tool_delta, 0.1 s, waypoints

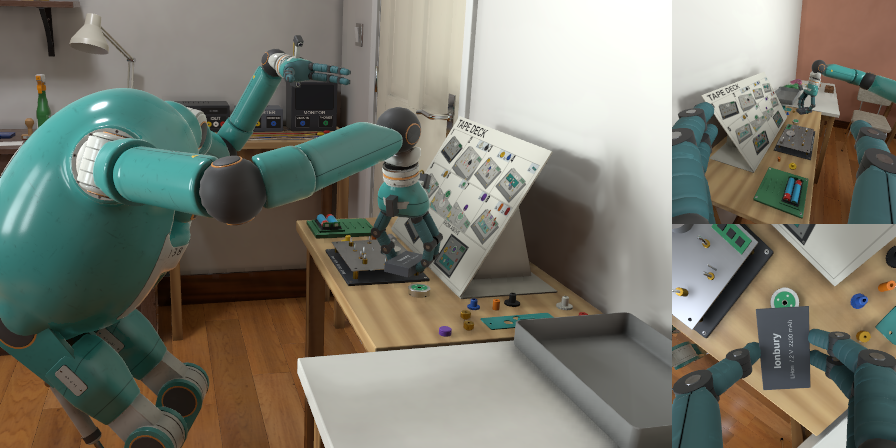R 133 414 1203, 13 98 18, 84 -1 -54, 43, tips 0 -29 145, 12 30 147, -12 30 147. L -38 162 1762, 50 7 -87, -87 0 -50, 126, tips 0 75 145, 12 -74 147, -12 -74 147. Base. Camera 497, 1 28 96, 100 -2 0

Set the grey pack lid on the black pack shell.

R551440491504499484485t500513497i500490498m500490498 L500500500 B500500500
